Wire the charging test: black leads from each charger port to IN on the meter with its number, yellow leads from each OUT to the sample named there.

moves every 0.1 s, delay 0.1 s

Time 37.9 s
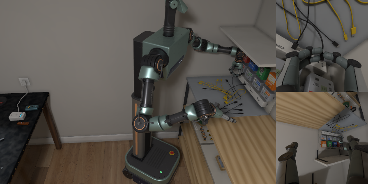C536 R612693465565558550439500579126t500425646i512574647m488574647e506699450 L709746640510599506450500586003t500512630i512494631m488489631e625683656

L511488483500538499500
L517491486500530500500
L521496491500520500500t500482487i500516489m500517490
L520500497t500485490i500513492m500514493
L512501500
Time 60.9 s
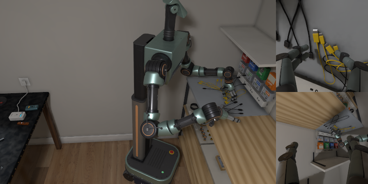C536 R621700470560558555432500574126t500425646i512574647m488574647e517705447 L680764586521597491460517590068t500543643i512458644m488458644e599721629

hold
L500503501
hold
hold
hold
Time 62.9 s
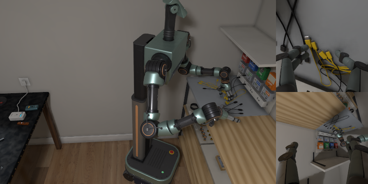C536 R621700470560558555432500574126t500425646i512574647m488574647e517705447 L674766588521597491460517590068t500543643i512458644m488458644e595721633

hold
hold
hold
hold
L499497501500499500500t500499500i500501499m500501499
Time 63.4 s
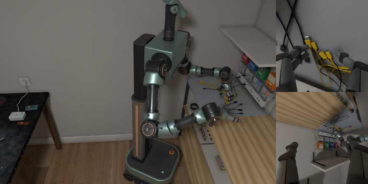C536 R621700470560558555432500574126t500425646i512574647m488574647e517705447 L674766588521597491460517590068t500543643i512458644m488458644e595721633

L500488501502495501500t500494495i500509488m500510488
L500479501504490502500t500488488i500512487m500512487
L501480501504480503500t500489488i500511490m500511490
L501487502502471504500t500493492i500510496m500510496
L501493503501465504500t500497497i500509499m500510499
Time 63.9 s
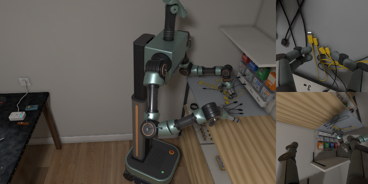C536 R621700470560558555432500574126t500425646i512574647m488574647e517705447 L675759588518598499442512580043t500531631i512471631m488471631e599721628

L501495503500461504500t500498499i500511499m500511499
L501497503500459504500t500495500i500506500m500505500
L501497503499459504500t500493500i500505500m500504500
L501498503498459503500
L501498504498460503500t500496500
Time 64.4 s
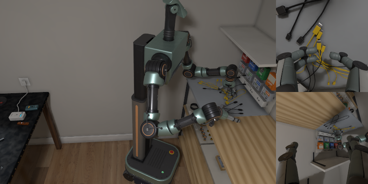C536 R621700470560558555432500574126t500425646i512574647m488574647e517705447 L675757590508599508403506524025t500524630i512482631m488482631e604721622

L501498505498460503500t500496500
L502498505497459503500t500496500
L502499505496459502500t500499499i500501499m500502499
L501499505496459501500t500496497i500505498m500505498
L501500505496459499500t500499499i500502499m500501499
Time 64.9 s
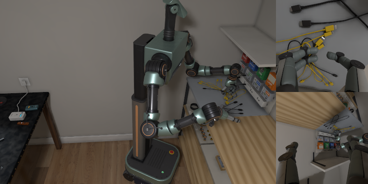C536 R621700470560558555432500574126t500425646i512574647m488574647e517705447 L676757592498600505411500454019t500520629i512483630m488484630e609718625

L501500505496459498500t500499501i500499501m500499501
L501500505497460498500
L500501505497459497500i500498501
L500502505497459496500
L500502504497459496500
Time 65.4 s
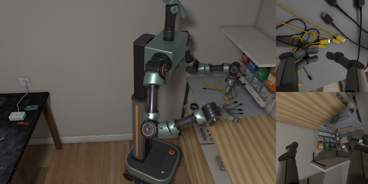C536 R621700470560558555432500574126t500425646i512574647m488574647e517705447 L677758594501600498472498404017t500518630i512484631m488484631e608716632

L500502504498459496500
L500502504499458496500
L500503503500459496500
L500503502500460496500
L500506502500465497500
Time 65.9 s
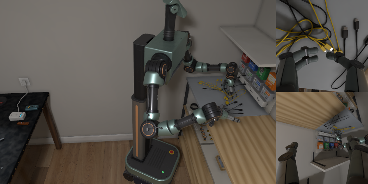C536 R621700470560558555432500574126t500425646i512574647m488574647e517705447 L678759595508600500536497407017t500518630i512483631m488484631e605717634

L500508503500470499500
L500508502501478500500
L500505501500485500500
L499502500500492500500
L499500501
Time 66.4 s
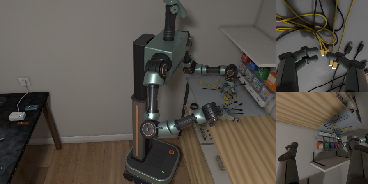C536 R621700470560558555432500574126t500425646i512574647m488574647e517705447 L678763596509600504571496430017t500518630i512483631m488484631e604718631

hold
hold
hold
L499505500499500498500
L498511499497500496500
L498514500496500496500
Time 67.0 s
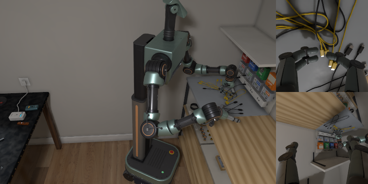C536 R621700470560558555432500574126t500425646i512574647m488574647e517705447 L678764596511599503572495431017t500518630i512483631m488484631e602719632

L499512501496500496500
L499510501
L499507500
L499505500
L499503501
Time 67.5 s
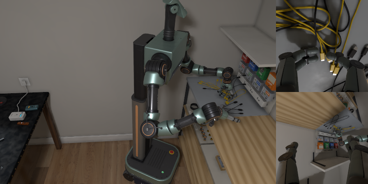C536 R621700470560558555432500574126t500425646i512574647m488574647e517705447 L678770596515599499572489431017t500518629i512483631m488484631e599719633

L499502501
hold
hold
Lt500496501i500505500m500505500
L499502501500500500500
Lt500496501i500505500m500505500
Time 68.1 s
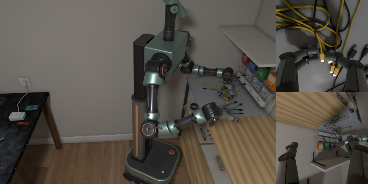C536 R621700470560558555432500574126t500425646i512574647m488574647e517705447 L678770596515599499571488431011t500515628i512487631m488487631e599719633

Lt500497501i500505500m500505500
Li500505500m500501500
Lt500503502i500505500
Lt500501500i500502498m500503498
Lt500497498i500503496m500506496
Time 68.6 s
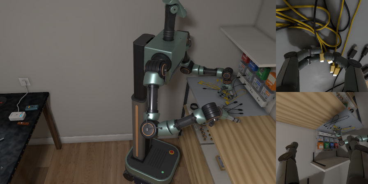C536 R621700470560558555432500574126t500425646i512574647m488574647e517705447 L678770596515599499571488431006t500513628i512492631m488489631e599719633

Lt500493496i500506495m500509495
L499501501t500492496
Li500505498m500509496
Lt500492497i500503499m500511495
hold
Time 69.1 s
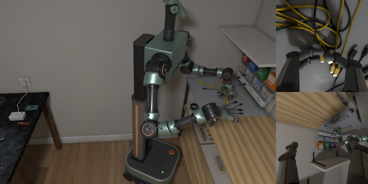C536 R621700470560558555432500574126t500425646i512574647m488574647e517705447 L678770596515599499571488431001t500512627i512498626m488488631e599719633

Lt500492497i500502500m500512494
hold
L498500502500501500500
L497499503
R499499501 L495498504500504501500t500491496i500501500m500514493
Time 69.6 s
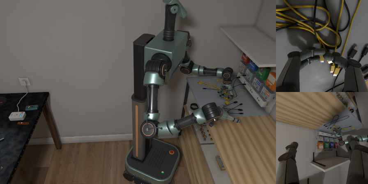C536 R621700470560558555432500574126t500425646i512574647m488574647e517705447 L678770596515599499571488430000t500511628i512499627m488488632e599719634

L492497506500510503500
L489498507500516504500
L485499508500520505500i500502500m500515492
L480500508501522505500
L477500507501521505500
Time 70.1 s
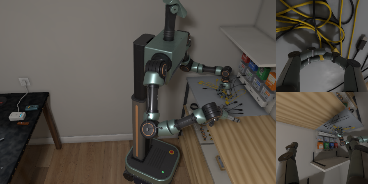C536 R621700470560558555432500574126t500425646i512574647m488574647e517705447 L672770599508600496549493413000t500510629i512500627m488488633e598717641

L475500506501520505500
L474501506502520504500
L474501505502518504500t500490494i500502499m500516491
L474501504502516503500
L476502503502514503500
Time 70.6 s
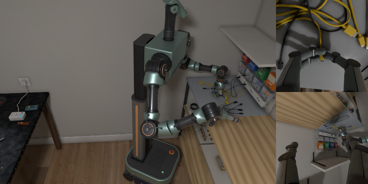C536 R621700470560558555432500574126t500425646i512574647m488574647e517705447 L659770602500600498518498402000t500510629i512501627m488488633e592716646

L478502503501512502500
L482502502501509502500
L487502502501506501500
L492502501501503501500
hold
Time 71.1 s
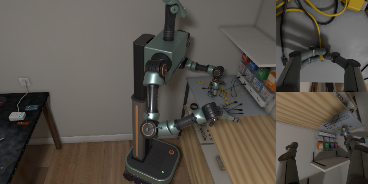C536 R621700470560558555432500574126t500425646i512574647m488574647e517705447 L651770602497600500503500400000t500510629i512501627m488488633e588716648

hold
hold
L498501501t500495498i500501500m500509496
L498499501t500499500i500501500m500501500
L499492500t500502500i500498500m500498500
L501483498t500503499i500497500m500497500
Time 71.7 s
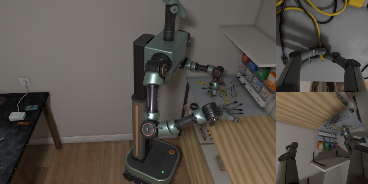C536 R621700470560558555432500574126t500425646i512574647m488574647e517705447 L651770603496600500503500400000t500511630i512501628m488488633e588715648

L506476492t500504500i500494500m500495500
L511475486499499498500t500509500i500484502m500492499
L515482480t500507500i500485502m500495498
L516492478500499498500i500488502
L514498481501500498500t500501500
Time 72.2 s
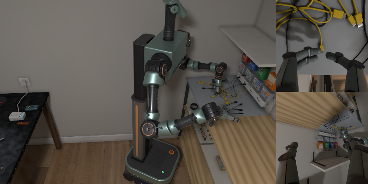C536 R621700470560558555432500574126t500425646i512574647m488574647e517705447 L656760596498600499504499400019t500519629i512486629m488481632e594719639

L509500487i500497501m500500499
L504500494500500499500
L501500499
hold
hold
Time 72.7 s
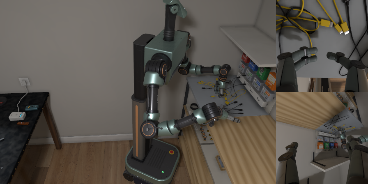C536 R621700470560558555432500574126t500425646i512574647m488574647e517705447 L660760591500600500504500400021t500520629i512482630m488481631e595721633

hold
hold
B501500504
B503502516
B505503534
B508505550
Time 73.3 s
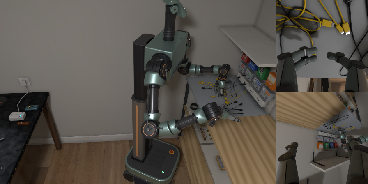C536 R625700474558557558429500570126t500425646i512574647m488574647e523705446 L659760597500600500509500400021t500520629i512482630m488481631e593721636

B510506562
L500500501 B511508568
B511507570
B510506563
B509505553
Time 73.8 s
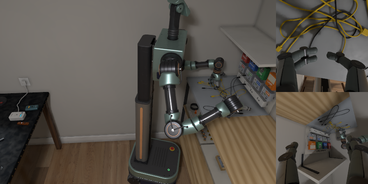C536 R648700497544558569416500554126t500425646i512574647m488574647e556705448 L656761623500600500529500404021t500520629i512482630m488481631e580721648

B506504539
B503502520
hold
hold
hold
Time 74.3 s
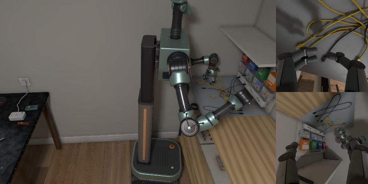C536 R656700508538558572411500546126t500425646i512574647m488574647e566705450 L652761635500600500538500408021t500520629i512482630m488481631e576721652

hold
hold
hold
hold
hold
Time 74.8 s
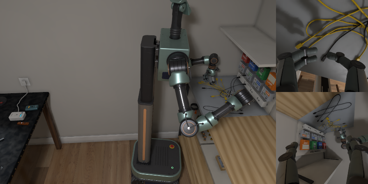C536 R656700508538558572411500546126t500425646i512574647m488574647e566705450 L652761635500600500538500407021t500520629i512482630m488481631e576721652

L504499504500507500500
L509499508500516501500
L514499511500525501500
L516499513500532501500
L516499513500537501500
